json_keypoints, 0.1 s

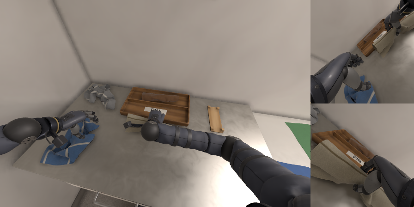R 517 -39 928, 24 -7 -97, 93 -25 25, 35, tips 19 8 124, 22 59 127, 5 56 127, -13 56 123, -28 88 110. L 457 260 1012, 15 -9 -98, -85 49 -18, 69, tips 15 -5 125, 21 -89 126, 4 -89 125, -13 -89 122, -27 -90 109. Base. Head -6 46. Camera 131 -8 1481, 69 -7 -72, -10 -100 0
{"right": {"points": [487.8, -30.7, 1044.0, 491.5, -31.6, 920.9, 542.9, -45.5, 934.8], "thumb": [18.8, 7.8, 124.1], "index": [22.1, 59.2, 126.6], "middle": [5.0, 56.4, 126.6], "ring": [-13.1, 56.4, 123.1], "little": [-28.2, 88.4, 109.5]}, "left": {"points": [438.8, 270.8, 1130.6, 419.2, 282.5, 1004.6, 495.3, 238.2, 1020.4], "thumb": [15.0, -4.7, 124.6], "index": [21.0, -89.1, 125.6], "middle": [3.9, -89.3, 125.4], "ring": [-12.9, -89.4, 122.0], "little": [-27.1, -90.2, 108.8]}, "base": [0.0, 0.0, 0.000], "head": [-0.099, 0.801]}

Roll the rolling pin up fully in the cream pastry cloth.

{"right": {"points": [487.0, -29.8, 1044.4, 499.0, -33.2, 923.4, 536.5, -43.5, 934.1], "thumb": [17.8, 45.7, 117.1], "index": [19.9, 38.4, 118.3], "middle": [5.0, 44.7, 121.0], "ring": [-12.0, 48.5, 119.6], "little": [-27.7, 89.1, 109.5]}, "left": {"points": [438.5, 270.7, 1130.7, 419.0, 282.4, 1004.7, 495.0, 238.2, 1020.5], "thumb": [14.9, -5.0, 124.6], "index": [21.2, -88.9, 125.4], "middle": [4.1, -89.1, 125.4], "ring": [-12.9, -88.9, 122.3], "little": [-27.2, -90.7, 108.9]}, "head": [-0.100, 0.803]}
